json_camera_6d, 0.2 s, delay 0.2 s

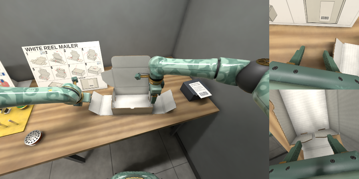R 98 32 606, 0 62 78, -3 -78 62, 78. L -298 58 639, -15 18 97, 99 8 14, 56. Base. Head 0 50. Camera 568, 0 -64 -77
{"right": {"position": [0.098, 0.032, 0.606], "rotation": [-0.999, 0.026, -0.022, -0.033, -0.782, 0.623], "gripper": 0.078}, "left": {"position": [-0.298, 0.058, 0.639], "rotation": [0.049, -0.980, 0.194, 0.987, 0.078, 0.142], "gripper": 0.056}, "base": [0.000, 0.000, 0.000], "head": [0.002, 0.872]}

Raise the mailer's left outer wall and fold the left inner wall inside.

{"right": {"position": [0.098, 0.039, 0.613], "rotation": [-1.000, 0.023, -0.019, -0.030, -0.777, 0.629], "gripper": 0.079}, "left": {"position": [-0.215, 0.036, 0.618], "rotation": [-0.024, -0.981, 0.193, 0.999, -0.019, 0.028], "gripper": 0.056}, "base": [0.000, 0.000, 0.000], "head": [0.002, 0.872]}
